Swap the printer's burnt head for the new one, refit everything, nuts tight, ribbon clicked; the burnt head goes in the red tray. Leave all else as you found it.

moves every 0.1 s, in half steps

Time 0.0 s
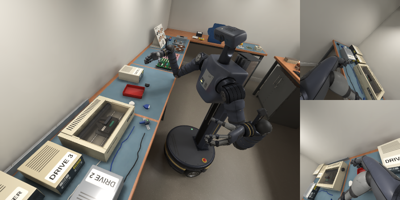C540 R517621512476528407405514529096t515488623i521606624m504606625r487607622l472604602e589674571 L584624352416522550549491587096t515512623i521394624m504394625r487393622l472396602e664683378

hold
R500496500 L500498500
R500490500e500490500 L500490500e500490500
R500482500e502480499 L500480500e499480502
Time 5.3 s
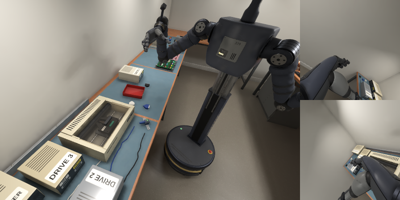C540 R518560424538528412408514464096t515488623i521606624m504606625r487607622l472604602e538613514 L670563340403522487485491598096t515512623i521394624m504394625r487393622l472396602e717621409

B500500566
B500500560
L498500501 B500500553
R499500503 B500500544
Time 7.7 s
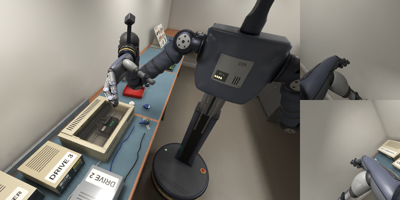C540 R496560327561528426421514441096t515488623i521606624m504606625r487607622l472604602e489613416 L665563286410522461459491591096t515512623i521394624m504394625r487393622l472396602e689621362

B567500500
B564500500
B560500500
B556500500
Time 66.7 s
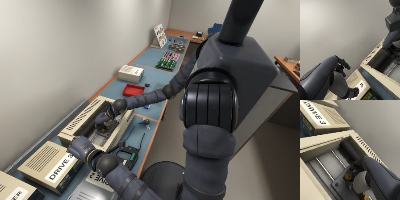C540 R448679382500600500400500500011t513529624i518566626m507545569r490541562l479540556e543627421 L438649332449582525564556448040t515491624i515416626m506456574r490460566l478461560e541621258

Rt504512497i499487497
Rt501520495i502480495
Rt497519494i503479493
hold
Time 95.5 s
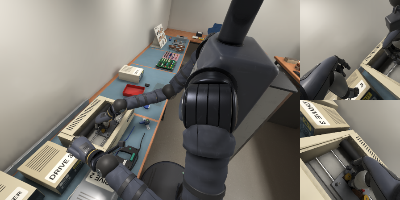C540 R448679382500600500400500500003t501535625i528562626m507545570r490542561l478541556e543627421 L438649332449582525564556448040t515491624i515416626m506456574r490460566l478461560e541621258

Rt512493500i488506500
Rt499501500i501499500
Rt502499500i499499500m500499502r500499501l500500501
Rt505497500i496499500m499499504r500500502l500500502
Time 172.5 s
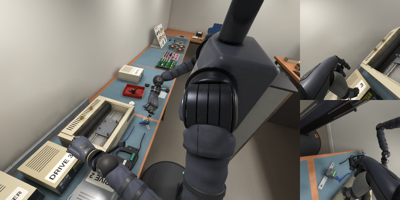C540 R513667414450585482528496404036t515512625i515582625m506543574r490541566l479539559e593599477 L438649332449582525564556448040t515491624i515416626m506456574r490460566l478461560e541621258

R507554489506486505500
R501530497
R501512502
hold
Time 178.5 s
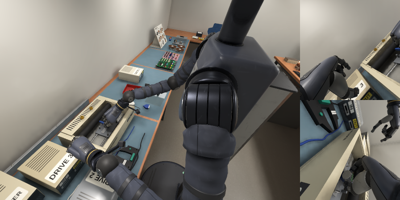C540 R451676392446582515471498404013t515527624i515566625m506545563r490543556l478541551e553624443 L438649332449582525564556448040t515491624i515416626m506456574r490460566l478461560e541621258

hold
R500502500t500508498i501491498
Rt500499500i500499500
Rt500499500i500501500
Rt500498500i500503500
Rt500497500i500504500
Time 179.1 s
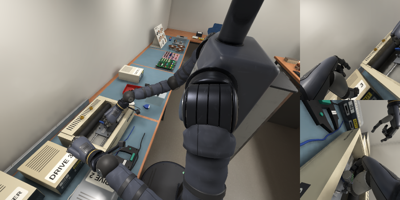C540 R452677392446582516471499404017t515525624i515568625m506545563r490543556l478541551e553624443 L438649332449582525564556448040t515491624i515416626m506456574r490460566l478461560e541621258

Rt500492500i500508500m500499503r500499502l500499502
Rt500490500i500510500m500499506r500499504l501497503
Rl501498505
Rm500500506r500499506
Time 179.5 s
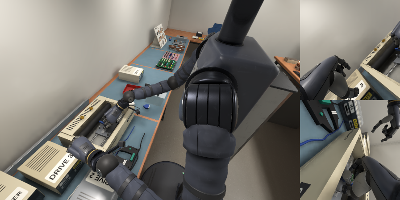C540 R452677392446582516471499404031t515516624i515578625m506544568r490542560l479539555e553624443 L438649332449582525564556448040t515491624i515416626m506456574r490460566l478461560e541621258

Rm500500506
Rm500499505r500499505l500500502
Rr500500502l500500502
Rr500500502
Rm500500501l501500502
hold
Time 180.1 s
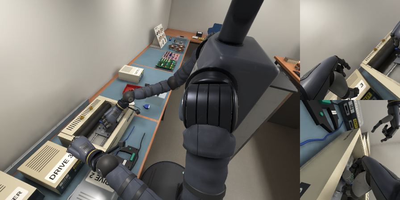C540 R452676392446582516471499404032t515515624i515579625m506543574r490541566l479539559e553624443 L438649332449582525564556448040t515491624i515416626m506456574r490460566l478461560e541621258

hold
R500488500 Lt500496500i500504500
R500472500
R501452502e502498506 Lt500496500
R501434502e500498508 L499498503t500496500i500505500
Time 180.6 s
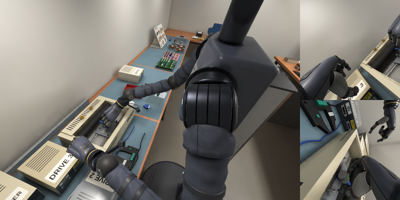C540 R451671392445582515471498404032t515515624i515579625m506543574r490541566l479539559e553624444 L438649332449582525564556448034t515487624i515419626m506456574r490460566l478461560e541621258

R504420507496504501500 L495494516498498492500
R508410518492510502500 L487488538495496483500t499500500i500502500
R517416541484520503500 L470480570489492470500t500494499i500506499r500500499l501500499
R527430565476532505500 L458476601485488459500t500498500i500501500r500499500l501500500
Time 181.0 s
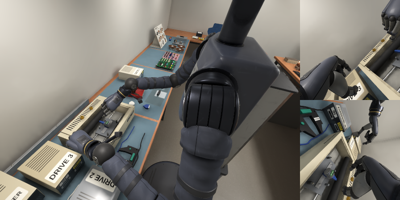C540 R454652396445582515463492407032t515515624i515579625m506543574r490541566l479539559e556623449 L435647340459589520573545448030t515484624i515424626m506456574r490460566l479461559e532627267

R534456584469542508500 L455478617486480456500r500499500
R540482594465550509500 L453488619487474458500r500500501
R546496601463554509500e617516484 L455500623489468464500i500499500e389482640
R547500603462554512500e614514469 L457512623490462469500e385456609
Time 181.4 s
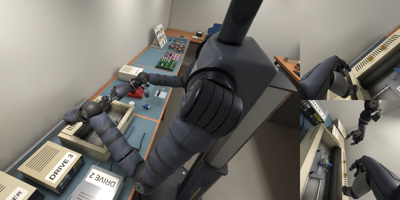C540 R461646414445583513438471427032t515515624i515579625m506543574r490541566l479539559e578625450 L427645363484598508589518458028t515483624i515424626m506456574r490460566l479461560e507629300

R546502601461556510500 L456524612493454479500e396444595
R544504601461556510500 L459534603495452485500e417440595
R544508599463552509500 L467542582497460490500e452450588
R541514590467546508500 L476544558501470496500
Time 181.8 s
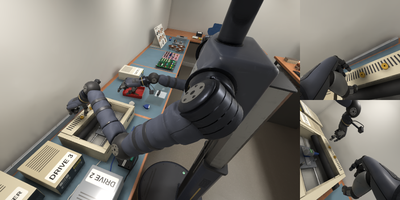C540 R472646439444582511419448475032t515515624i515579625m506543574r490541566l479539559e597627441 L417652389499600499600501493028t515483624i515424626m506456574r490460566l479461560e489617322

R531518566475536506500 L489538531501484497500
R521516540484524503500 L498526507
R507510517494512500500
R501506504
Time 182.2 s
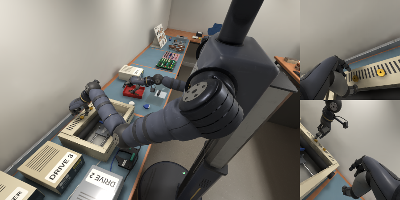C540 R477649449443582510418443498032t515514624i515579625m506543574r490541566l479539559e602628434 L416658392500600500600500500028t515483624i515424626m506456574r490460566l479461560e489615328

L500502500
hold
hold
hold
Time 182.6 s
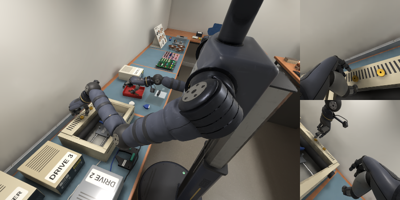C540 R477649449444582510417444498032t515514624i515579625m506543574r490541566l479539559e602629433 L416658393500600500600500500028t515483624i515424626m506456574r490460566l479461560e489615328

hold
R499498496
hold
hold
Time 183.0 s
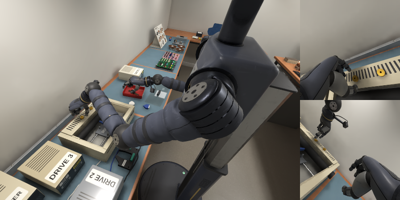C540 R477649449444582511417444498032t515515624i515579625m506543574r490541566l479539559e602629433 L416658393500600500600500500028t515483624i515424626m506456574r490460566l479461560e490615328

hold
L500506500t500495500i500506500
L498516501
L498522501t500495500i500506500
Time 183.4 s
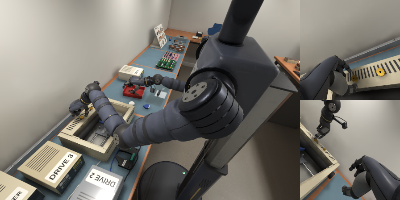C540 R477649449444582511417444498032t515514624i515579625m506543574r490541566l479539559e602629433 L416660393500600500600500500022t515479625i515429626m506456574r490460566l479461560e490615328

L500524500t500495500i500506500
L501520502t500496500i500506500
R502500499 L500514500t500496500i500506500
L500506500t500495500i500506500
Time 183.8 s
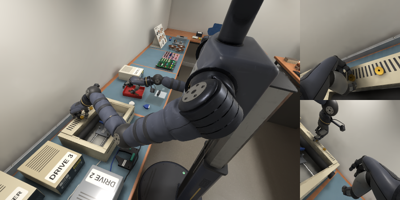C540 R477649449444582511417444498032t515514624i515579625m506543574r490541566l479539559e602629433 L416664393500600500600500500014t515474625i515435626m507456574r490460566l479461560e490616328

Lt500495500i501506500
Lt500495500i501507500
Lt500495500i501507500
Lt500498499i500504499
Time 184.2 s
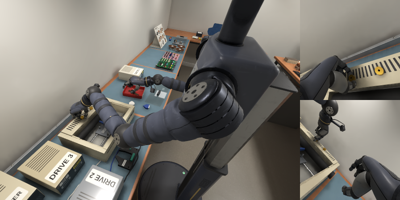C540 R477649448444582511417444498032t515515624i515579625m506543574r490541566l479539559e602629433 L416664393500600500600500500008t515471625i516440627m507456574r490460566l479461560e490616328

Lt501492498i501509497m500500499r500500498l500500499
Lt501487496i502513495m500500497r500500497l500500497
Lt501484495i502514494
L500500500t501483495i502515495m500500497r500500497
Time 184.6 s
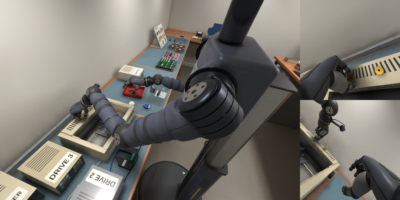C540 R477649449444582511417444498032t515515624i515579625m506543574r490541566l479539559e602629433 L416664393500600500600500500006t515470624i516441625m507456571r490460564l479461557e490616328

L500494500m500500497r500500497l501500498
L504486499t502485496m500500497l501499498
L518480492m500500497r500500497l501499498
L539478486m500500497r500500497l500500498
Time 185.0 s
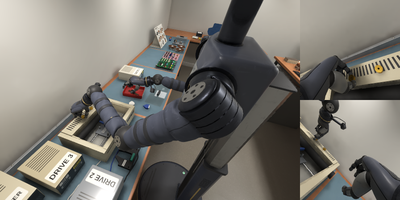C540 R477649449444582510417444498032t515515624i515579625m506543574r490541566l479539559e602629433 L419661392500600500600500500007t515470624i516441626m507456568r490460560l479460555e491617327

L564486478
L583498472i503515494m500500497r500499497l500500498
L587512471500498500500e545536450
R500500500 L580524473e528524443
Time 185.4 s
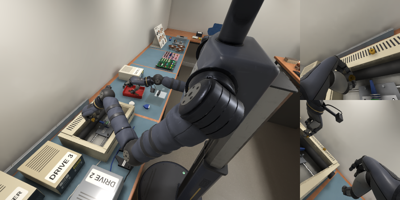C540 R477649449444582510417444498032t515515624i515579625m506543574r490541566l479539559e602629433 L436662386499600500600501500007t515470624i516441626m507456565r491459557l479460552e500625317

L568540477m500499498r499499499l500499499e524520450
L557548480e531520465
L536548489e527514479
L517542495r500499499l500499499
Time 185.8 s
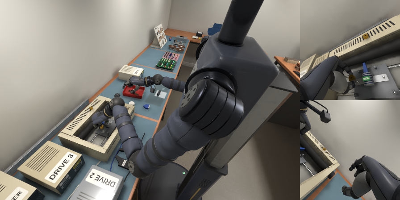C540 R477649448444582511417444498032t515515624i515579625m506543574r490541566l479539559e602629433 L446672382500600500600500501007t515470624i517441626m507455563r490459557l478459552e506629309

L506530498
L502518499
L500508500
L500502500
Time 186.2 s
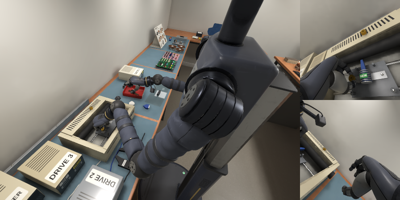C540 R477649449444582511417444498032t515515624i515579625m506543574r490541566l479539559e602629433 L447675382500600500600500500007t515470624i517441626m507455563r490458556l478458551e508629309

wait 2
L500500500
L501504502
L503506501
L502508499
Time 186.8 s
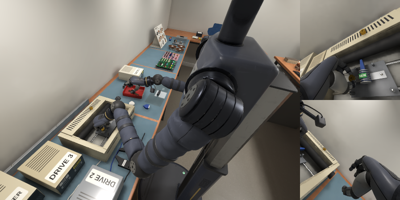C540 R477649449444582511417444498032t515515624i515579625m506543574r490541566l479539559e602629433 L447676382500600500600500501007t515470624i517441626m507455563r490458556l478458551e508629309

L500510500
L500510500
L500508500
L500506500
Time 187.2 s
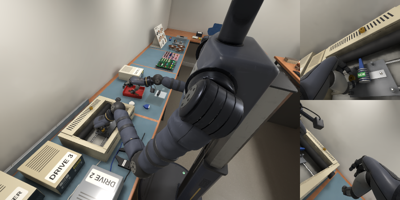C540 R477649449444582511417444498032t515515624i515579625m506543574r490541566l479539559e602629433 L447678382500600500600500501007t515470624i517441626m507455563r490458556l478458551e508630309

L500504500
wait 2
Lt502486496i502513495m500500501r500500501
Lt500499499i500501499m500500502l500500501
Lt500505500i500495500m500500503r500501502l500501502
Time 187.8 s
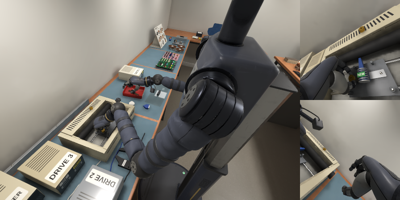C540 R477649449444582511417444498032t515514624i515579625m506543574r490541566l479539559e602629433 L447679382500600500600500501008t515470624i517441625m507455564r490458557l478458551e508630309

L500500500r500501502
Lt501503500m500500502r500501503l501501502
Li499499500m500500502l501500502
Lr500500502
Lt501497500i499504500m500500502
